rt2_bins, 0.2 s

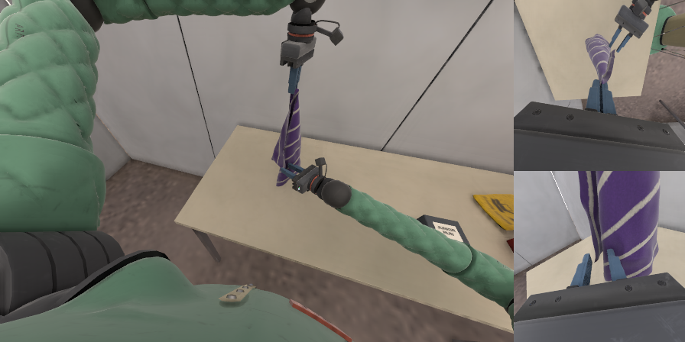R 607 41 202, 53 81 -25, 84 -55 0, 29. L 677 75 481, 0 0 -100, -96 29 0, 2. Base. Head 17 49. Camera 138 23 711, 62 20 -76, 29 -96 0

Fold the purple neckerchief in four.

0 128 128 128 128 128 128 201 128 128 128 128 128 128 248 128 128 128 128 128
